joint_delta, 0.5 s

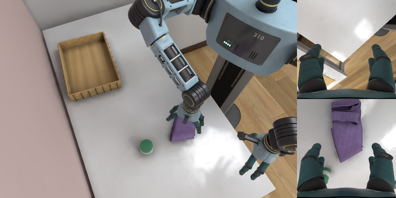R joints 111 14 -119 103 -73 64 154, 407 -14 78, 0 0 -100, -26 97 0, 112, tips 19 -66 131, 19 66 131, -19 66 131, -19 -66 131. L joints 124 63 -120 121 103 -83 69, 405 241 160, 0 0 -100, -97 -26 0, 112, tips 19 66 132, 19 -66 131, -19 -66 131, -19 66 131. Torso joints 635. Base. Camera 764 81 886, -37 -30 -88, -63 78 0

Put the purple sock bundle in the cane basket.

R436462461456451450511500t500500500i500499499m500500500r500500500 Lt500500500i500500500m500500500r500500500 B500500500
